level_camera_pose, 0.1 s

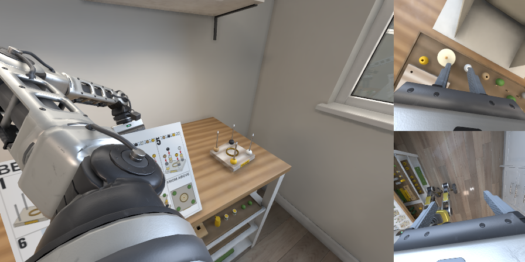R 399 20 -276, 0 100 0, 47 0 -88, 110. L -240 354 457, 28 91 -29, -72 0 -69, 39. Base. Head 62 30. Camera 466, 0 50 87, 100 0 0
R600505181500600500547500412110 L440588364528591471428500431039 B500500500 E500500

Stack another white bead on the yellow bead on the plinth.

L435593358524591468420500439039 E499500
